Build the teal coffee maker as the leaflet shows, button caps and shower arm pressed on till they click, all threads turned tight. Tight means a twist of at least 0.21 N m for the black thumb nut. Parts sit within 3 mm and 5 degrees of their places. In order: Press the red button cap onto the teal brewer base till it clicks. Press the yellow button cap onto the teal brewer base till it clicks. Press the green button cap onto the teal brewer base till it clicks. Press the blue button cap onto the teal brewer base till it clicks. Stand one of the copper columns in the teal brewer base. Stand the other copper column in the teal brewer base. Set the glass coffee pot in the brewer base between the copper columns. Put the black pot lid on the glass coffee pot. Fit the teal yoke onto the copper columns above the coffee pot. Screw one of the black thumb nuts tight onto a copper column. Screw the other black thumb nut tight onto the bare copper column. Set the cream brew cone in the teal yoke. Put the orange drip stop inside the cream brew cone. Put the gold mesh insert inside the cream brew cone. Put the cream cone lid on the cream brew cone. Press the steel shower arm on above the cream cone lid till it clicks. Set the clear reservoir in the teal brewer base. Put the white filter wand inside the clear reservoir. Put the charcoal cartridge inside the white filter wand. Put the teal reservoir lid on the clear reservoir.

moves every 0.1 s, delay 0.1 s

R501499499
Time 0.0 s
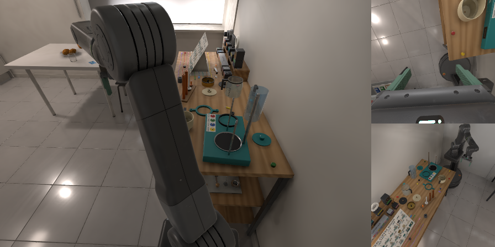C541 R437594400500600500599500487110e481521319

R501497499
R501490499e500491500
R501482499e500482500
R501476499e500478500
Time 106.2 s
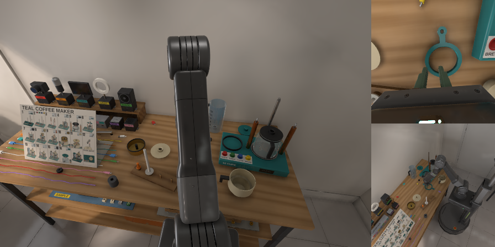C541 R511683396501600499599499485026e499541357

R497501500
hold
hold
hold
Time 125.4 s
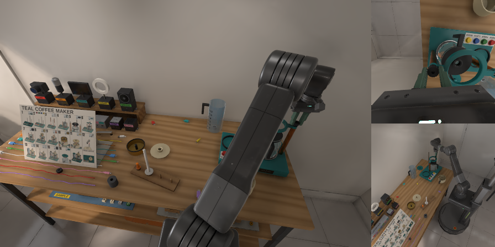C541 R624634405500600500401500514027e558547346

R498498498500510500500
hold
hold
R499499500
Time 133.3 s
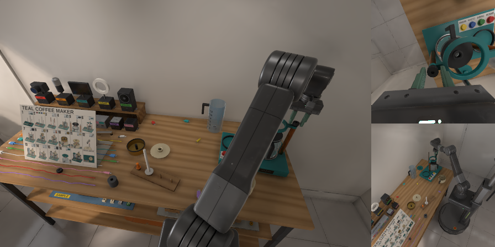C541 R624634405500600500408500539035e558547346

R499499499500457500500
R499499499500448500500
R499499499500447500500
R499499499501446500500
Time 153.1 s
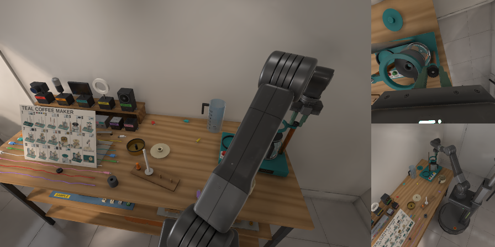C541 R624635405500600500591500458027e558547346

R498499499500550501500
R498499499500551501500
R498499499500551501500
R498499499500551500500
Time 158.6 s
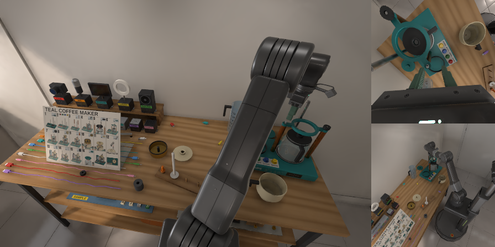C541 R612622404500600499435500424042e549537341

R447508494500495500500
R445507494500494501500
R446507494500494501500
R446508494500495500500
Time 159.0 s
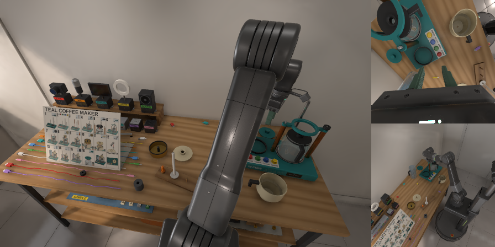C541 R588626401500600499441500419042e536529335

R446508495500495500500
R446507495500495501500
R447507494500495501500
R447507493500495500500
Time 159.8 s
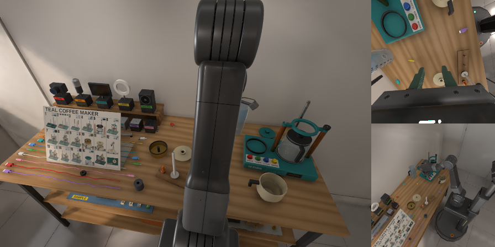C541 R541634396500600499455499411042e515520326

R447507494501495500500
R447508494500495501500
R447508494500494501500
R448508494500494501500
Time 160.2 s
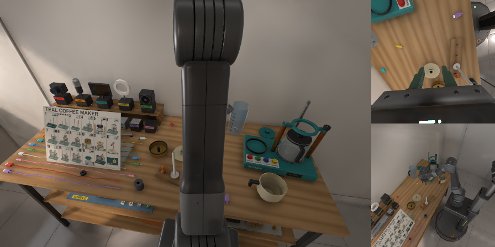C541 R518638393501600500462500408042e506519324

R448507494500495501500
R448509494500495501500
R447510495500495501500
R448511495500495501500
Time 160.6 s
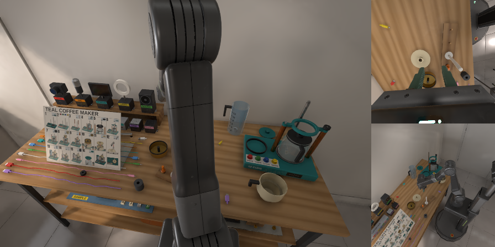C541 R495642390500600500470500405042e497519323

R448512494500495501500
R449513494500495501500
R449515495500495500500
R450516495500495500500
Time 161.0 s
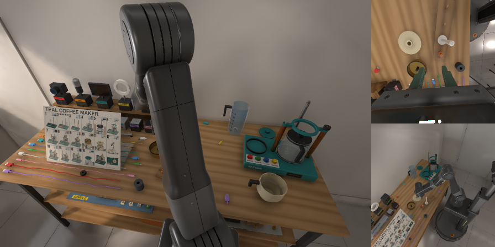C541 R471647388500600500478500403042e487522325

R450516495500495501500
R450516494500495501500
R450516494501495501500
R450516494501495501500
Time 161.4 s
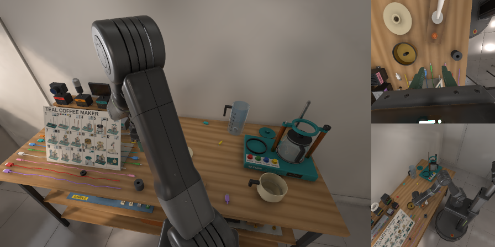C541 R449655385501600499485500401042e473528328

R451516494500495501500
R451516495500495501500
R450515495500495501500
R450515494500495501500
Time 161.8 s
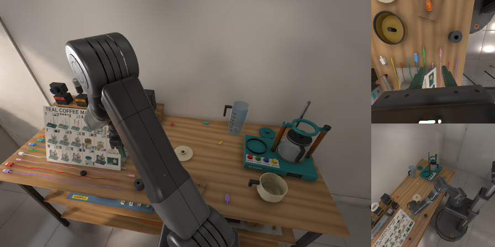C541 R423663382500600500494500400042e456538329

R451516494500496500500
R451517495500495500500
R450518495500495501500
R451518494500495501500
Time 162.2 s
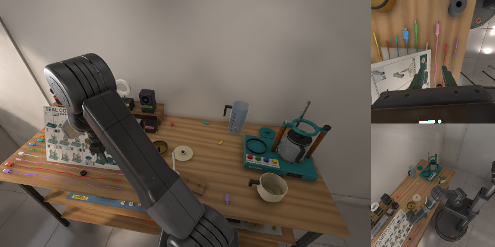C541 R404670380501600500501500400042e446546330

R452518494500495501500
R452519495501495501500
R455519495501496501500
R464515496500497501500
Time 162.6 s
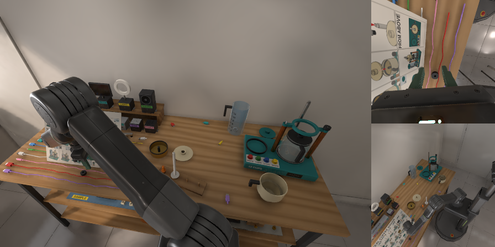C541 R382678378500600500508500400042e432559329

R475509497500497501500
R488504498
R497501499
R501499500500500500500
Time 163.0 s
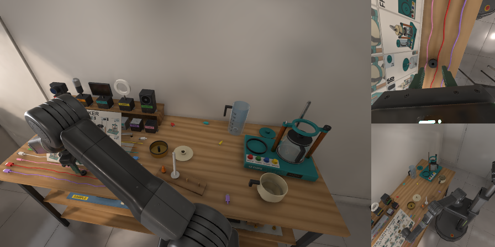C541 R370684376500600500512500401042e426568328

R501499500
hold
R501501500
R502512500
R502524500
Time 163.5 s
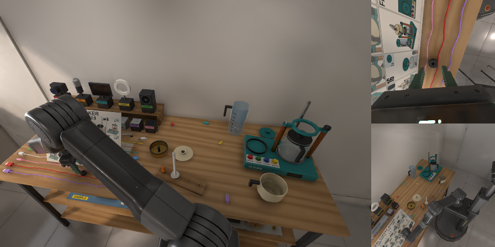C541 R370684376500600500512500401042e426568328

R501523499
R501515499
R501510499
R501507500
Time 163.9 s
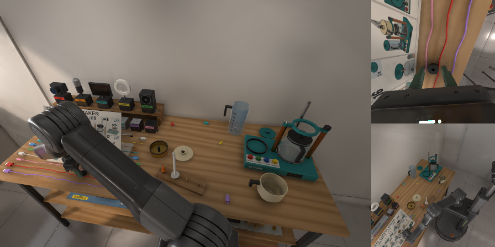C541 R370693376500600500512500401042e423574329

R501504500
hold
hold
R501499499500500500460
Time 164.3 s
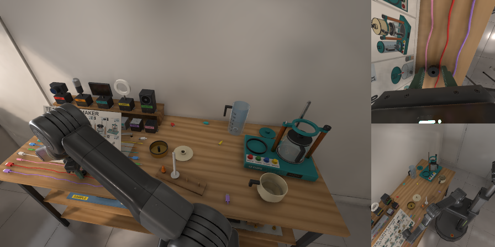C541 R370695376500600500512500401042e423576330

R501499499500500500460
R501499499500500500460
hold
R500499500500500500473
hold
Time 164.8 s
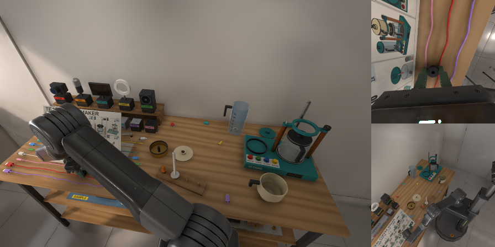C541 R370695376500600500512500401027e423576330

R501499499
hold
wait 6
R502499500
hold
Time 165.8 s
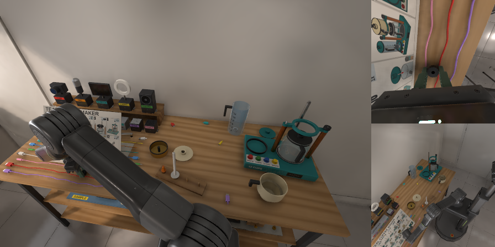C541 R370695376500600500512500401027e423576330

R502499500
hold
hold
R501495499
R503490499
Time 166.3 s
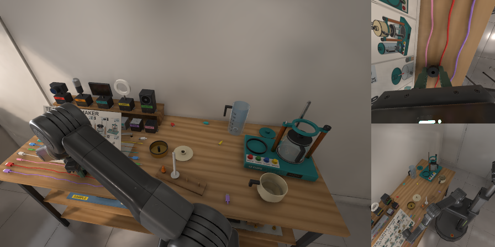C541 R371695377500600500512500401027e423575330

R512479501500499500500
R523470503500498500500
R536468504500496500500
R545472504500495500500
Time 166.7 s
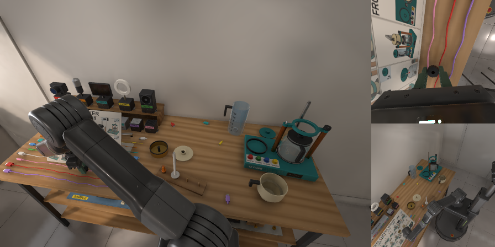C541 R376687377500600500514500401027e427567329

R549474505500495500500
R550474505500495499500
R550476505500494499500
R551478505500494500500
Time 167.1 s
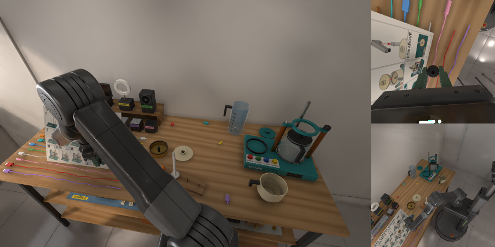C541 R396675380499600500521500402027e440551330

R553481505500494500500
R554484505500494499500
R553487506500494499500
R553488506500495500500
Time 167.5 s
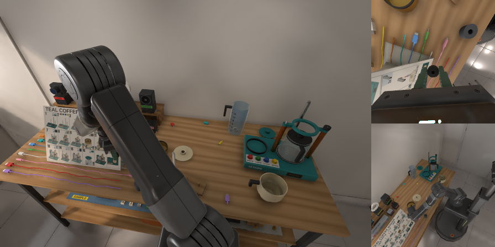C541 R422666383500600500532500405027e458538331

R554488506500495500500
R555487506500494499500
R555488505500494499500
R554488505500494500500
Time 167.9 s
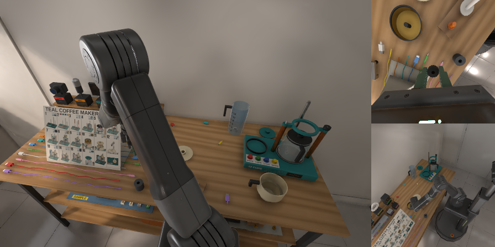C541 R443662386499600500539500408027e468532332

R554488506500494500500
R554488506500494499500
R554488505500494499500
R554488505501494499500
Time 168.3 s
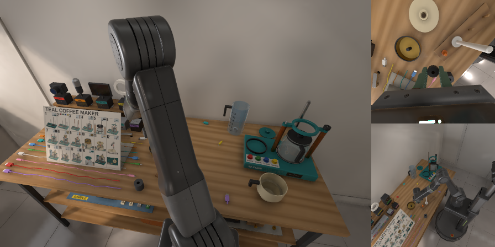C541 R466657389499600500547500412027e481527332

R554488505501494499500
R554489506500494500500
R554488506500495500500
R554488506500495499500
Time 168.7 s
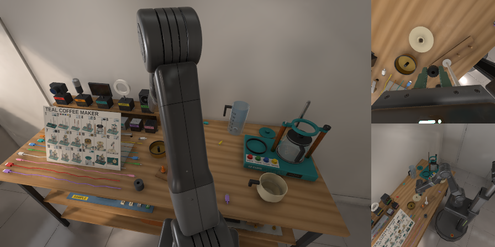C541 R490652393499600500556501417027e494524331

R554488506500494499500
R554488506500494499500
R554488505500494499500
R554488505500494499500
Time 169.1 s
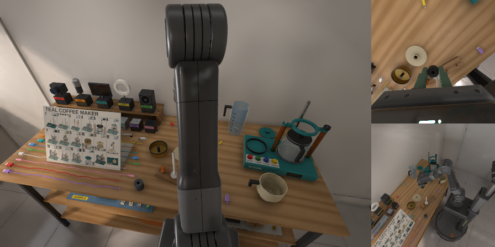C541 R517646396499600500564500423027e507522331

R554489505500494500500
R553489505500494500500
R553488506500494499500
R554488506500494499500
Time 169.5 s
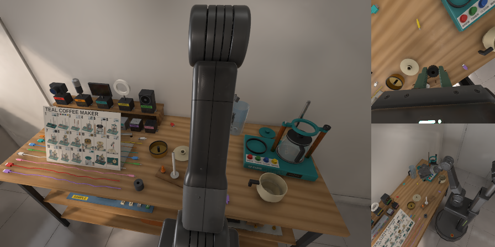C541 R538642399499600500570501428027e515523332

R554488505500494499500
R553488505501495499500
R552488505501495500500
R553489505500494500500
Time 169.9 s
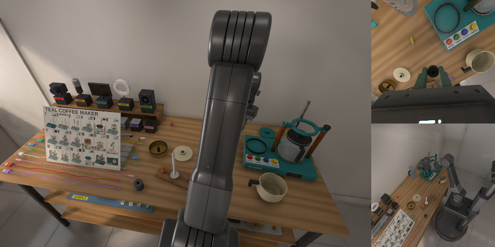C541 R562637402500600500576500435027e525526335

R553489506500494499500
R553488506500494499500
R553488505500494499500
R553488505500494500500
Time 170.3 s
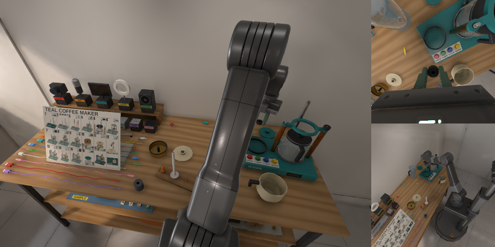C541 R586632405500600500582500442027e536531339

R552489505500494500500
R549490505500495499500
R539493504500496499500
R528495503501497499500
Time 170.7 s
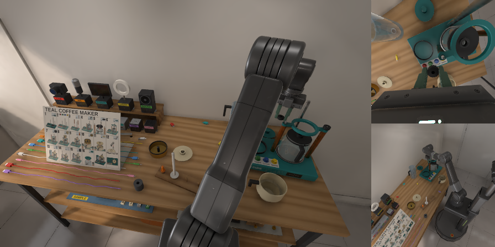C541 R609627408499600500586500450027e548540344

R514497501
hold
R498499499500500500500
hold
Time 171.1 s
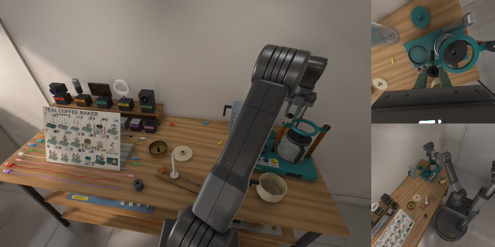C541 R617626409500600500588500452027e553544346

R498500500
R496505499
R494510499
R495511499
